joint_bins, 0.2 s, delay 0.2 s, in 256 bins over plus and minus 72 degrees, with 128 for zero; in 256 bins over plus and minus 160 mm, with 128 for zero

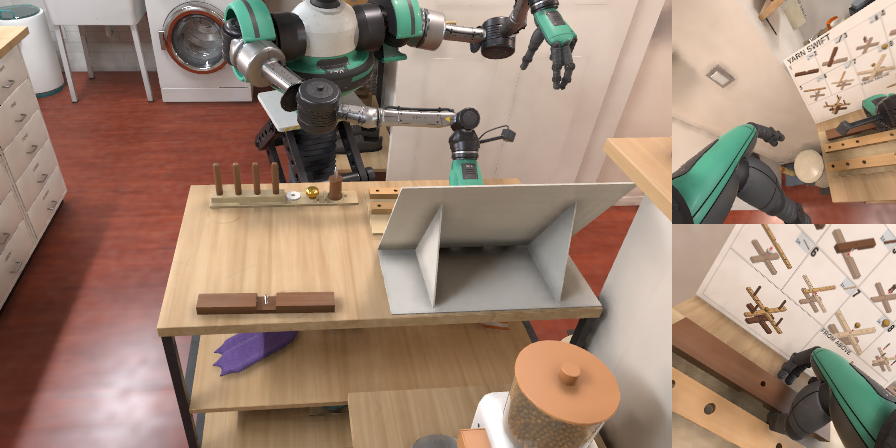R joints 84 -11 -87 57 39 -88 91, 572 134 25, -1 0 -100, 93 -37 -1, 45, tips 15 17 124, 24 77 125, 7 76 125, -10 40 66, -22 39 60. L joints 62 70 -14 112 74 -101 27, 467 359 300, 0 0 -100, -100 0 0, 96, tips 15 12 123, 23 -106 124, 6 -106 125, -10 -40 66, -22 -39 60. Torso joints 230. Base. Camera 1338 -581 757, -71 35 -61, 42 91 3

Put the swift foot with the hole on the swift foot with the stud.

128 128 128 128 128 128 128 74 129 133 126 127 128 127 127 128 127 128 128 128 129 128 127 128 128 128 128 128 128 128 255 128 128 128 128 128 128 128 128 128 128 128 128 128 128 128 128 128 128 128
